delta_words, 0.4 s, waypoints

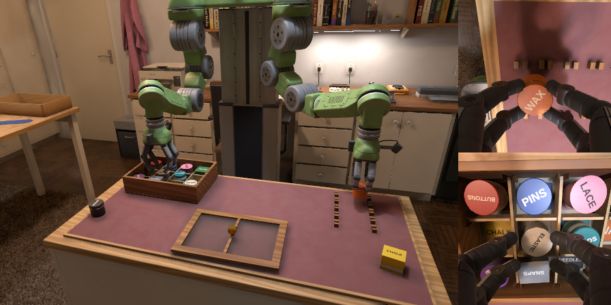R -252 473 975, 0 100 0, 95 0 -31, 36, tips 19 -27 146, 18 26 147, -18 26 146, -18 -26 146. L 382 478 826, 0 100 0, -31 0 -95, 23, tips 18 20 146, 18 -19 146, -18 -18 146, -18 19 146. Base. Camera 1374, -1 40 92, 100 3 0

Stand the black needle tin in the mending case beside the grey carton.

R left 68 up 21 near 69 tipaway 0 open 1t500500500i500500500m500500500r500500500 L left 75 up 49 near 11 tipaway 0 close 15t500492497i500511497m500513495r500488495 B500500500
